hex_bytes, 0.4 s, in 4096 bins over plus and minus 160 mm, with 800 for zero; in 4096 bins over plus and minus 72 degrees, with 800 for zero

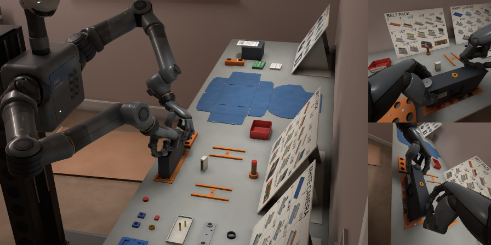R -88 853 1372, -1 100 0, 84 1 54, 9, tips 17 28 107, 25 63 109, 6 45 64, -14 43 56. L -47 871 1518, -13 86 -48, -96 0 27, 34, tips 17 -20 124, 26 -70 124, 6 -70 124, -14 -43 56. Base. Camera 1789, -1 47 88, 100 3 0

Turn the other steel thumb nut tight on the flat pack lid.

8027DD802801800C94FFF800800800800800800800800800800800800800800800800800800CD7800800800800800800800800800800800800800800800
